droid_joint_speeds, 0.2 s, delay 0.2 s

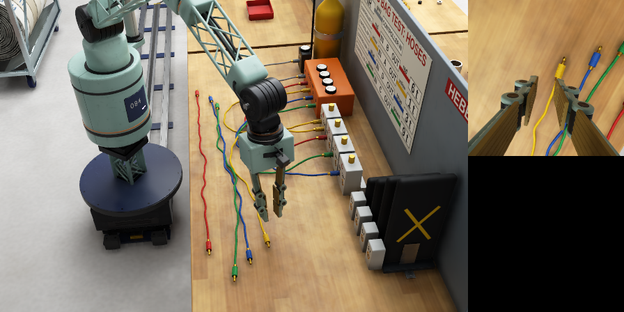R joints 23 55 63 -2 55 15, 975 -413 885, 10 -7 -99, -60 -80 0, 28. Torso joints 34. Base. Camera 1419 -1261 1895, -41 64 -65, 86 51 -4

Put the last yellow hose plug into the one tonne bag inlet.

[0.02, 0.07, -0.15, -0.06, 0.12, 0.32, 0.84, 0.000, 0.000, 0.000, 0.00]
